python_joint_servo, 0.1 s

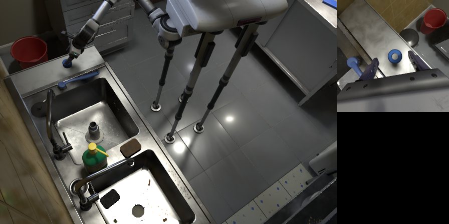R joints 77 107 -102 118 -113 57 72, 760 -183 331, 51 -17 -84, -33 -94 -1, 82. Torso joints 608. Base. Camera 831 927 1629, -32 -40 -86, -91 39 15
arm.servo_j([1.336, 1.865, -1.783, 2.062, -1.974, 0.994, 1.262])
arm.gripper.move(0.082)
torso.move(0.608)
base.move(0.000, 0.000, 0.000)

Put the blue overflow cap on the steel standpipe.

arm.servo_j([1.322, 1.846, -1.802, 2.045, -1.996, 0.989, 1.265])
